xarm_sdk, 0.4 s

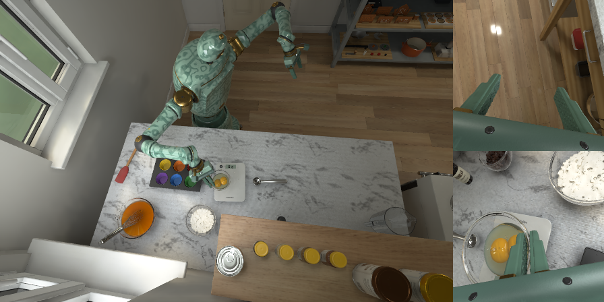R 514 -509 1007, 59 -13 -80, -47 -85 -21, 6. L 515 301 1049, 49 6 -87, 16 -99 1, 78. Base. Camera 805 -626 2055, -30 27 -92, 80 60 -8
right.set_servo_cartesian([513.8, -509.2, 1006.7, -165.0, -34.4, -37.6])
right.set_gripper_position(47)
left.set_servo_cartesian([514.9, 301.4, 1048.6, 179.1, -29.3, 9.4])
left.set_gripper_position(601)
base.move(0.0, 0.0, 0.0)

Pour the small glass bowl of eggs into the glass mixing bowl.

right.set_servo_cartesian([514.4, -508.0, 1007.6, -164.9, -34.4, -37.7])
right.set_gripper_position(11)
left.set_servo_cartesian([515.6, 302.6, 1047.9, 179.0, -29.2, 9.4])
base.move(-2.2, -0.7, 0.0)
